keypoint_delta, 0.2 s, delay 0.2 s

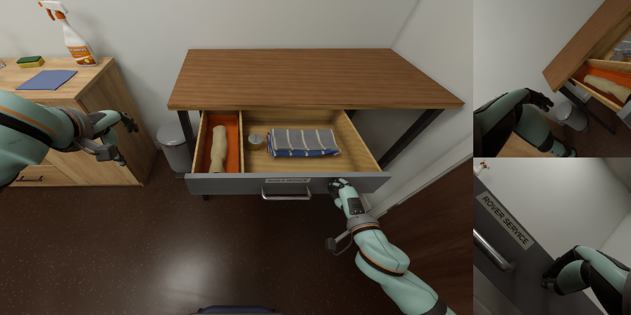R 276 473 274, -2 68 73, -2 -73 68, 0, tips 13 34 104, 18 44 105, 3 45 105. L -236 290 278, 0 98 18, 0 18 -98, 72, tips 13 3 105, 18 -82 105, 3 -81 105. Base. Head 0 36. Camera 531, 0 77 64, 100 0 0

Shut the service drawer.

R500504500500497503500497503t501511496i499492497m500495498 L500500500500501495500499504t500500500i500499500m500500500 B500500500
